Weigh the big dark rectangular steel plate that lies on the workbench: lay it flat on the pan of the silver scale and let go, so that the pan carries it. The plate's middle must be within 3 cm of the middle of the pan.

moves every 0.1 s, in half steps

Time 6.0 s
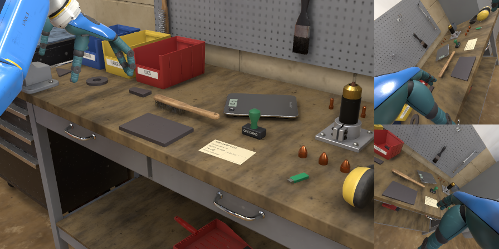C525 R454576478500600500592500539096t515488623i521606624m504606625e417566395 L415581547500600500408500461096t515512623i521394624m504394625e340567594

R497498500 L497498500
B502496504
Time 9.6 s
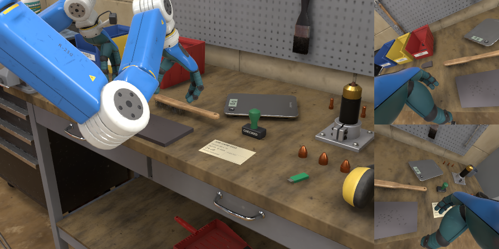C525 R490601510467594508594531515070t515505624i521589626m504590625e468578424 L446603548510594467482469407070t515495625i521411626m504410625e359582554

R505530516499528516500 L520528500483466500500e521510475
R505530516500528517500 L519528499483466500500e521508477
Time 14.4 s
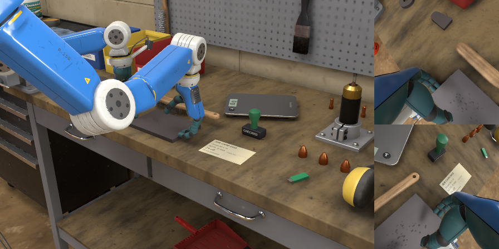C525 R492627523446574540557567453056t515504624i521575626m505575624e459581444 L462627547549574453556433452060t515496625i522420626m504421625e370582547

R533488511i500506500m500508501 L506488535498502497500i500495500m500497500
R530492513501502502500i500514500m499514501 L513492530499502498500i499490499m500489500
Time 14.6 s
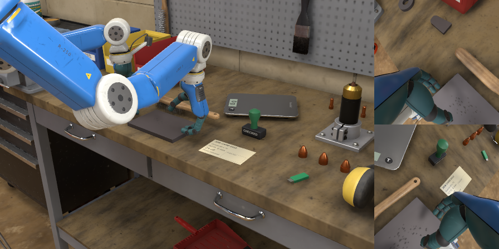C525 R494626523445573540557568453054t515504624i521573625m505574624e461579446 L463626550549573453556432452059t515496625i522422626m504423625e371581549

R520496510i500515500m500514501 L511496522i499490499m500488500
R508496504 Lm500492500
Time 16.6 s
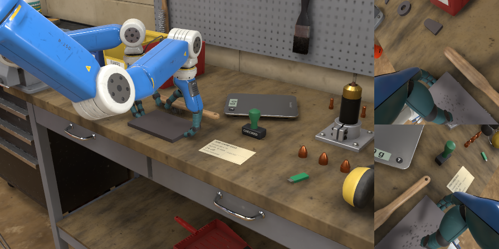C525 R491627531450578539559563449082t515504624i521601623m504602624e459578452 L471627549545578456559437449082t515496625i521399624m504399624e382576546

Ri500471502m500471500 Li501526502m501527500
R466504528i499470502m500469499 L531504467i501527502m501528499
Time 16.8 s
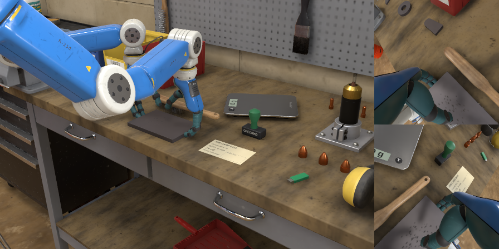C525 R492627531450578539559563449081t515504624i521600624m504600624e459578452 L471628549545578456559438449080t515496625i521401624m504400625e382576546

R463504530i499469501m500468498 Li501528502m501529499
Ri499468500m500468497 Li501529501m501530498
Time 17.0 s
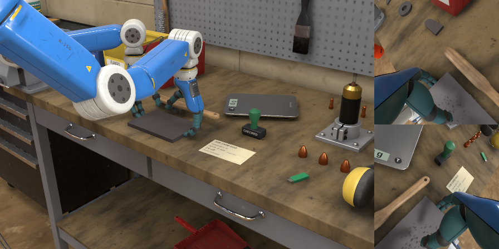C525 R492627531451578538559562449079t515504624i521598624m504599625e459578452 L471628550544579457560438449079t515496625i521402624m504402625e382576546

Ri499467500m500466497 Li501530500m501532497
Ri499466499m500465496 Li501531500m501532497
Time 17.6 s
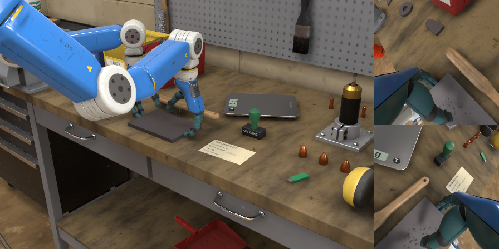C525 R492628530451578538559562448075t515504624i522594625m504595626e459578452 L470628550544579457561439449075t515496625i521407625m504406625e382576546

R458490534i499464497m500464493 L536486461i500532498m500534494
R458482534i499463496 L536478461i500532498m500535494
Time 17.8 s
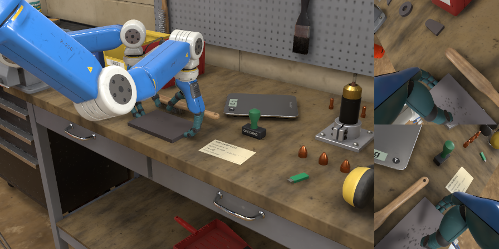C525 R493628530451578538559562448075t515504624i522593625m504594626e459578452 L470628551544579457561439449074t515496625i521407625m504406625e382576546

R459470533m500464492 L531464462i500533498
R461454531 L529450461m500536493
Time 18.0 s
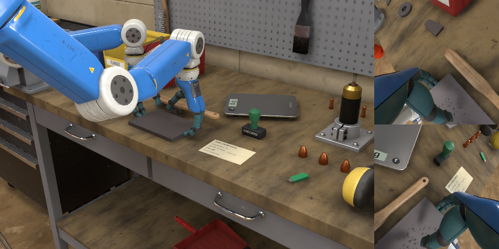C525 R493628530450578538558562448075t515504624i521593625m504594626e459578451 L471628551544579456560438450075t515496625i522407625m505405625e381577546

R460438530m501464491 L525432459i499534498
R460426527 L523420461i499535497
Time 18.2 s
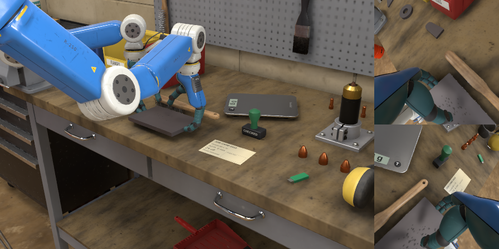C525 R493623530450578538558563448073t515504624i521592625m503592625e460578451 L471623551544578456560438450074t515496625i522407625m505406625e381576547

R462420526 L521412462m500536492
R462418526 L523412463i499536496
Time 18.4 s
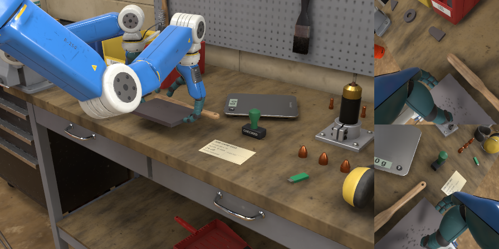C525 R493616530450578538558563448071t515504624i521590625m503591625e461577452 L470616551545578456560437450073t515496625i522408626m505407625e381575548

R463426527 L524420465
R465436526 L525430467m500535492
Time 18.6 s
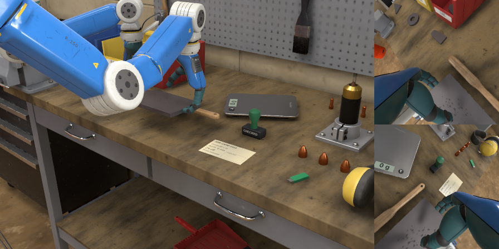C525 R493609529450577539558563448071t515504624i521589625m503590625e462575452 L470610551545578456560437450072t515496625i522409626m505408625e382574549

R465452526 L524446465
R462470526 L523464463i498534495
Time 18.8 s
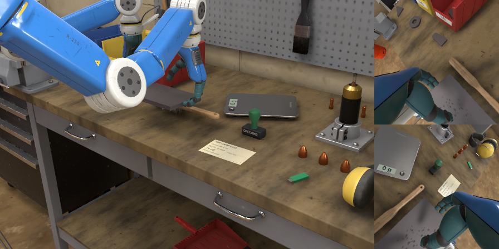C525 R494605529450577539558563448070t515504624i521589625m503589625e463574453 L470606552545577456559437450071t515496625i522411626m505409625e383573550

Lm499533492
Rm501469493
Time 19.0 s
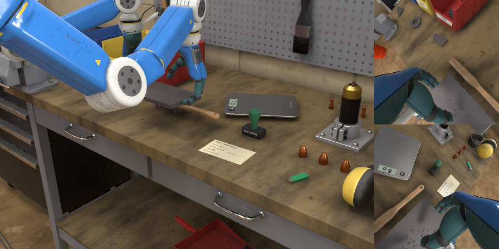C525 R494605529450577539557563448070t515504624i521589625m503590625e463574453 L470605552545578456559437450070t515496625i521411625m504410625e383573550

hold
Ri499468496 Li500532496
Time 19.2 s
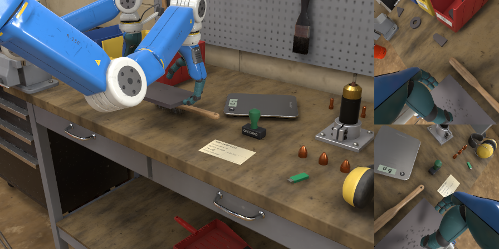C525 R494605529450577539557563448070t515504624i521589625m503590625e463574453 L470605552545577455559437450070t515496625i521412625m503410625e383573550

Rm502469493 L523482463 B501499500
Li500531496 B506496500
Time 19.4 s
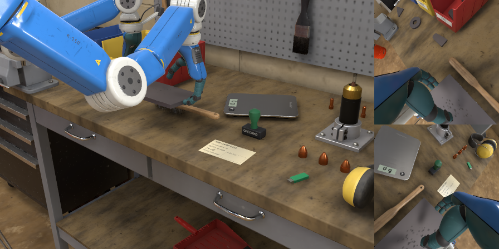C525 R494604529450577539557563448070t515504624i521589625m504590625e463574453 L470605552545577455559437450070t516496625i521412625m503410625e383573550

Ri500469496 B516491500
B528485500
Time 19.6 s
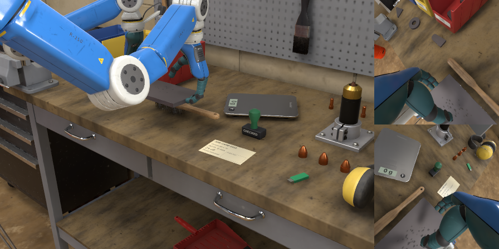C525 R497604530450577539558563448070t515504624i522589625m505590625e466574453 L472604553546577455559436450070t515496625i521412625m503410625e386573551

Rm501469494 B539479500
Ri498469497 Li500530496 B547474500
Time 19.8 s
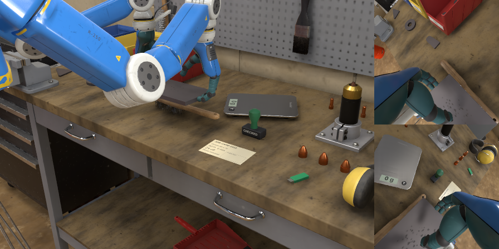C525 R506604533450578539558563448070t515504624i522589625m505590625e474574455 L482605555546577455559436450070t515496625i521412625m503410625e394573553

Lm501531493 B554471499
Rm500469494 B557469499
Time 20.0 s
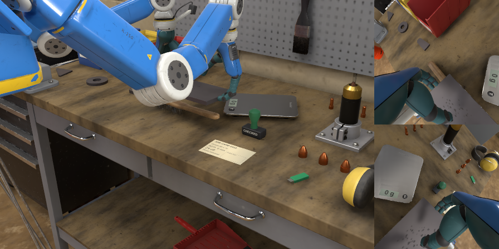C525 R521605535449577539557563448071t515504624i522589626m505590625e487574458 L497605557545577455559437450070t515496625i521412625m504410625e406573555

Ri498469497 B560468500
B560468500
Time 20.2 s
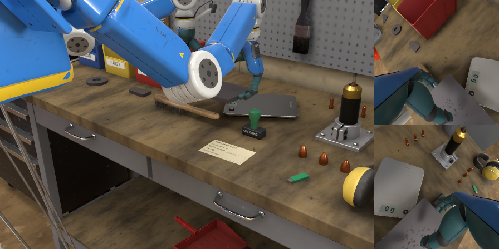C525 R535605538449577539557564448071t515504624i521590626m504590625e501574460 L511605560545577455559437450070t515496625i521412625m504410625e420573558

Li500529497 B556471500
B553472499
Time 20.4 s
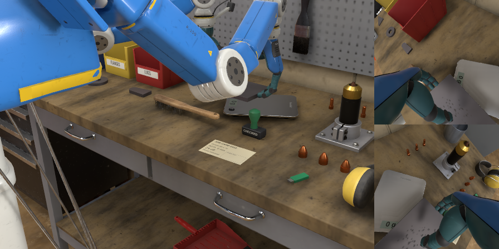C525 R547605540449577539557564448071t515504624i521590626m504590625e513574463 L524605563545577455559437450070t515496625i521412625m504410625e433573561

Ri499469496 B544477499
Rm501468493 Li499528497 B535481500
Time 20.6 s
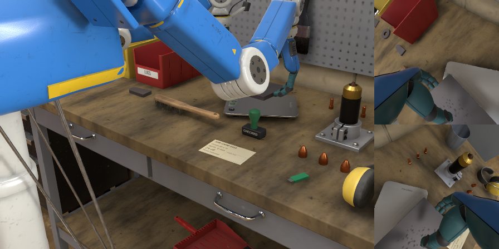C525 R558605543449577539557564448071t515504624i521590626m504590625e524574465 L534606565544578455559437450070t515496625i522412625m504410625e444573563

B524487500
Ri500469496 B513493500
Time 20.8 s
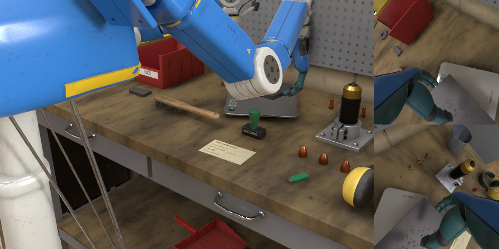C525 R563605543449577539557564448071t515504624i520589625m504590625e530574467 L539606566544578455559437450070t515496625i521412625m504410625e450573564

hold
Li500527497m501531494
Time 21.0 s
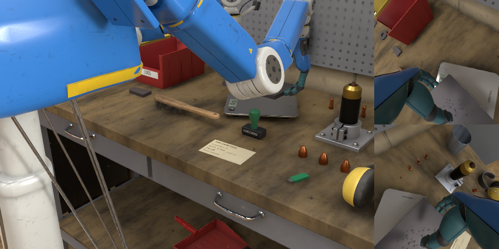C525 R563605543449577539557564448070t515504624i521589625m504590625e531574467 L539605566545578455559437450070t515496625i521411625m504410625e451573565

hold
hold
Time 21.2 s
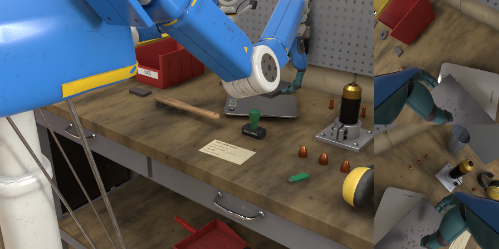C525 R561604544450577539557563448070t515504624i521589625m504590625e531574467 L537605566545577455559437450071t515496625i522411625m505409625e451573565

Ri499470496
hold
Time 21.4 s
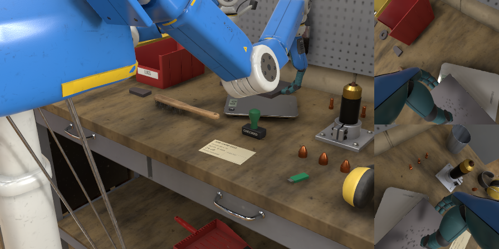C525 R562605544450577539557563448070t515504624i521589625m504590625e531574467 L538605566545577455559437450071t515496625i522411625m505409625e451573565

Rm501469492 Lm499532493
Ri500471496
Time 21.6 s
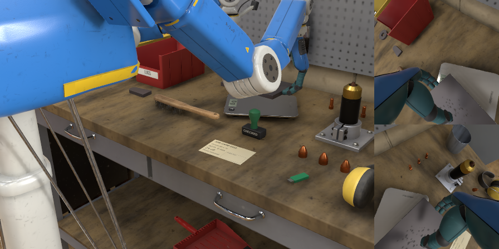C525 R562605544449577539557564448070t515504624i521589625m504590625e531574467 L538605566545577455559437450071t515496625i522411625m505409625e451573565

hold
Ri499472497 Li499527498
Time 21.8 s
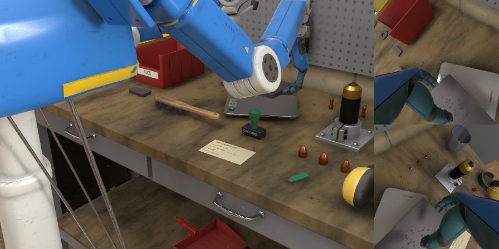C525 R562605543450577539557564448069t515504624i522588625m504589625e531574467 L538605566545577455559437450071t515496625i521411625m504409625e451573565

Ri499472497
Rm501470493
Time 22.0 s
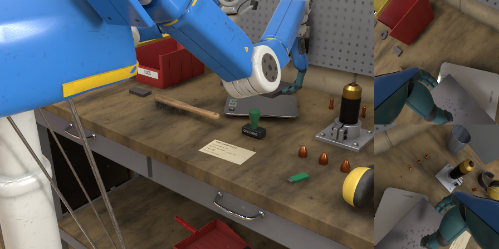C525 R562605544450577539557564448069t515504624i521588625m504589625e531574467 L538605566545577455559437450071t515496625i521410625m504409625e451573565

Ri499473497
hold
hold
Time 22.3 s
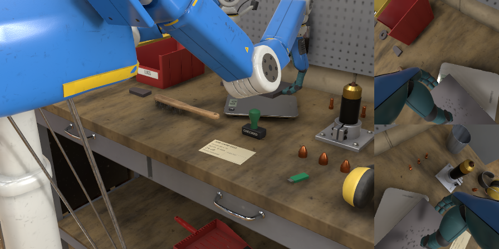C525 R562605544449577539557564448070t515504624i521588625m504589625e531574467 L538605566545577455559437450071t515496625i521410625m504409625e451573565

R468486534i499473498 L529480471
R480484550 L541480485
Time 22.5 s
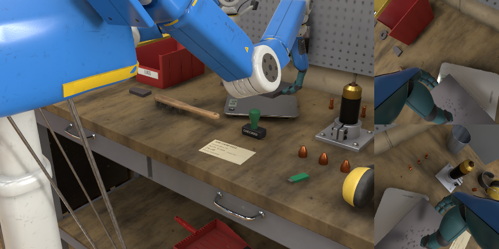C525 R562605544449577539557564448070t515504624i521588625m504589625e531574468 L538605566545577455559437450071t515496625i521410625m504409625e451573565

R491492569i499474498 L554488502
R503508585m501470493 L566504518
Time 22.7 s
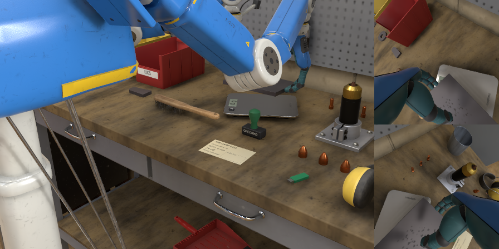C525 R565605547449577539557564448070t515504624i521589626m504590625e533570471 L541605570545577455559437450071t515496625i521410625m503409625e453570566

R501532582 L565524517i500527497m501532492
R490548567 L553542501
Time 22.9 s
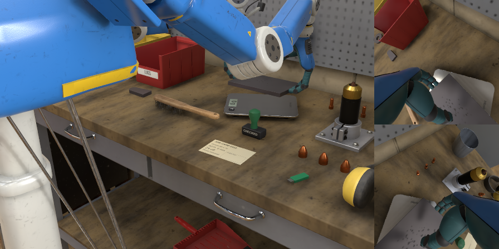C525 R569609553449577538557564448070t515504624i521589626m504589625e534566477 L545609576545577455559437450071t515496625i521410625m504409625e457567566

R474550549i499474498 L540544480
R463538537 L531532467
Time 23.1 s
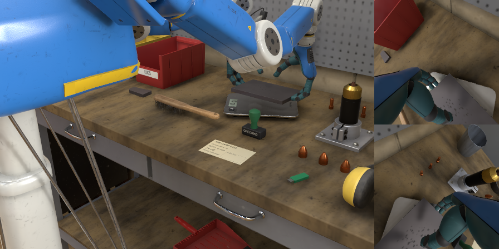C525 R571616556449577538557564448070t515504624i521589626m504590625e533564479 L547617578544577454559437450070t515496625i521411625m504410625e458566565

R458522531 L527516460
R457514529i499474498 L527510455
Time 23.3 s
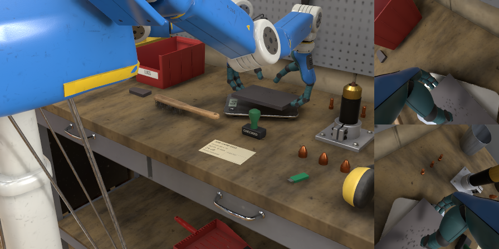C525 R571620556449577538558564448070t515504624i521589626m504590625e533564480 L547621578545577455559437450070t515496625i521411625m504410625e459567564

R458510531i499475498 L528504457i500526498
R459506533m501471494 L529500459m501532493
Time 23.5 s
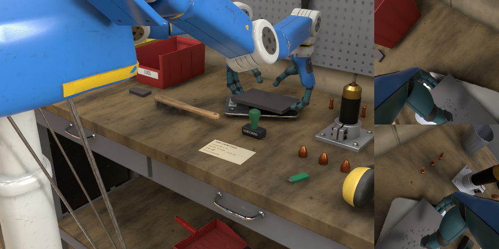C525 R571623556449577538558563448070t515504624i521589626m504590625e532564481 L547623578545577455559437450070t515496625i521411625m504410625e459567564

R458502534 L530496460
R458500534 L531494457
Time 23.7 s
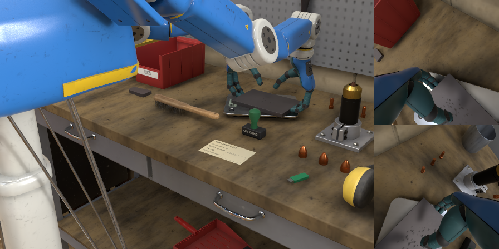C525 R571624556449577538558563448070t515504624i521589625m504590625e532564481 L547624578545578455559437450070t515496625i521411625m504410625e459567563

R457500532 L531496457m500531493
L532496459i499525498
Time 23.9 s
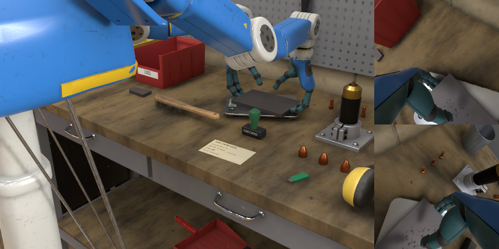C525 R571624556450578538558563449070t515504624i521589626m505590625e532563482 L547625578545578456559437449069t515496625i522412625m505411625e459567563

Li499524498
Ri499476498m500471494
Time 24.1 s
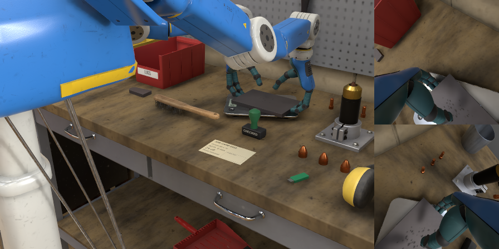C525 R571624556450578538559563448070t515504624i521589625m505589625e532563482 L547625578545578456559437449068t515496625i521413625m504412625e459567563

Li499522499m500529494
R461498531t500494500i498482500m500476496 L530494460t500506500i499517501m500524497
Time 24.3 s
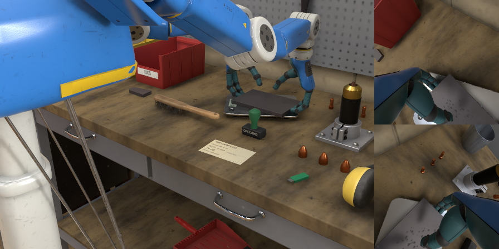C525 R571624556450578538559562448070t515504624i521588625m504589625e532563482 L547625578545578456559438449068t515496625i521413625m504412625e459567563

R470496520t500485499i498495504m500486499 L520490470t500516499i499503504m500513501
R485492506t500485499i498497504m500488500 L507488482i500501504m500511501
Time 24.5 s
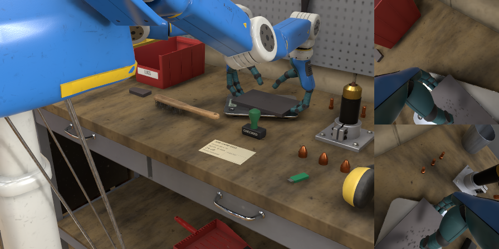C525 R571624556450578539559563449077t515498625i520590626m504590625e532563481 L547624578545577456558437449077t515502625i520411627m504410626e459567563

R497492492i499497503m501491501 L492490496t500510498i500501502m501508501
R510492483t500496499i499498500m501494501 L480490507i500501500m500505501
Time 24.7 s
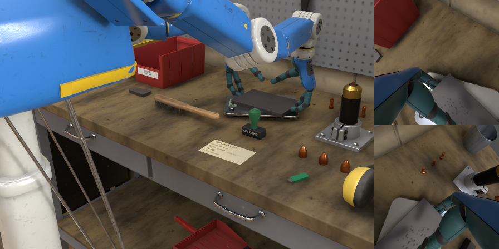C525 R572623556449576539558565451085t515490624i520592628m504589626e533564480 L547623578547576455557435449086t515510624i521408628m504410627e457568564

R508472484i500502500m501499502 L480472507i500497499m500502501e475504523
R503450483i500509498m500503502 L482450503t500501500i500491498m500494501e481490531
